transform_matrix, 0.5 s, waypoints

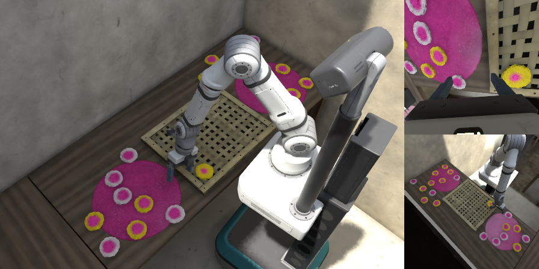R 370 280 98, -3 30 -95, -16 -94 -29, 90. Base. Camera -155 822 1360, 36 -47 -80, -79 -62 1
matrix: 0.986 -0.163 -0.034 0.370 -0.145 -0.944 0.296 0.280 -0.081 -0.287 -0.955 0.098; gripper: 0.090
base: 0.000 0.000 0.000

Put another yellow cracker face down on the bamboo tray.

matrix: 0.900 0.210 0.381 0.403 0.123 -0.963 0.241 0.370 0.418 -0.171 -0.892 0.095
